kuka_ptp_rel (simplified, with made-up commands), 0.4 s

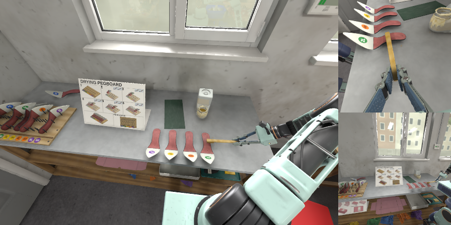R joints 49 68 5 79 30 71 21, 437 -207 44, 4 72 -69, 100 3 9, 13. Torso joints 409. Base. Head 6 49. Camera -2 143 763, 66 7 -75, 10 -99 0

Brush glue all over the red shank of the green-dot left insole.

PTP_REL {A1 4.42, A2 -0.97, A3 1.07, A4 2.55, A5 0.58, A6 -2.09, A7 -6.55}
GRIP(9.3)
